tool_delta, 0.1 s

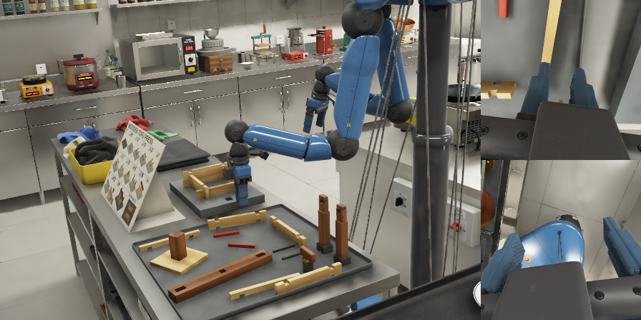R 256 558 2089, -21 97 15, 59 0 80, 94. L -41 640 1563, 0 100 1, -27 -1 96, 27. Base. Camera 719, -2 31 95, 100 7 0

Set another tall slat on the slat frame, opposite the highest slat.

R500500500 L499482504501500501500 B500500500
